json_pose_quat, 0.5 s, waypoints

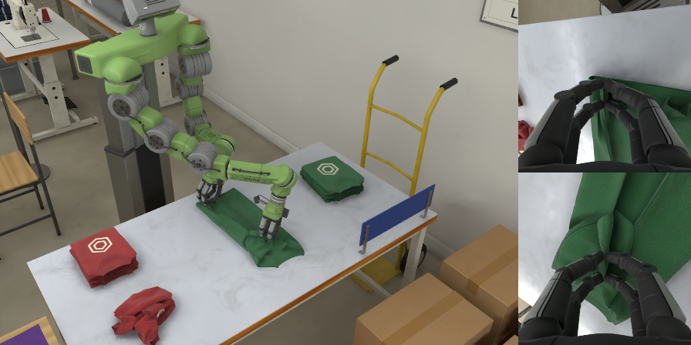R 603 -111 40, -12 -27 -96, -9 96 -26, 0, tips 19 -6 147, 18 9 146, -18 5 145, -18 -7 146. L 265 -39 25, -18 -40 -90, 35 83 -44, 0, tips 18 6 146, 18 -9 148, -18 -7 148, -18 8 146. Base. Camera 1310 -1364 1322, -42 71 -57, 86 51 -1
{"right": {"position": [0.603, -0.111, 0.040], "rotation": [0.065, 0.036, -0.988, 0.135], "gripper": 0.000, "thumb": [0.019, -0.006, 0.147], "index": [0.018, 0.009, 0.146], "middle": [-0.018, 0.005, 0.145], "ring": [-0.018, -0.007, 0.146]}, "left": {"position": [0.265, -0.039, 0.025], "rotation": [0.048, -0.195, -0.955, 0.219], "gripper": 0.000, "thumb": [0.018, 0.006, 0.146], "index": [0.018, -0.009, 0.148], "middle": [-0.018, -0.007, 0.148], "ring": [-0.018, 0.008, 0.146]}, "base": [0.000, 0.000, 0.000]}

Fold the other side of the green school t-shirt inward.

{"right": {"position": [0.608, -0.095, 0.040], "rotation": [0.051, 0.076, -0.991, 0.100], "thumb": [0.018, 0.026, 0.125], "index": [0.018, -0.033, 0.115], "middle": [-0.018, -0.035, 0.114], "ring": [-0.018, 0.034, 0.114]}, "left": {"position": [0.275, -0.018, 0.026], "rotation": [0.043, -0.196, -0.957, 0.210], "thumb": [0.018, -0.025, 0.126], "index": [0.018, 0.037, 0.112], "middle": [-0.018, 0.038, 0.112], "ring": [-0.018, -0.034, 0.114]}}
